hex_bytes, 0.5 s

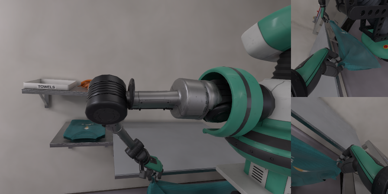R 642 549 781, -6 97 23, -21 -24 95, 0, tips 13 45 122, 16 58 126, 4 57 125, -12 51 122, -28 53 109. L 76 515 659, -7 95 30, -97 1 -25, 0, tips 18 -42 123, 24 -58 126, 4 -56 126, -13 -50 122, -28 -51 109. Base. Camera 1354, 2 19 98, 100 -9 0

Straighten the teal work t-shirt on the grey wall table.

7F68C25087B27F57FEFFF80080080080080080080080080080080080080080080071C7FC5A7800800800FFF800800800800800800800800800800800800800800800800800800
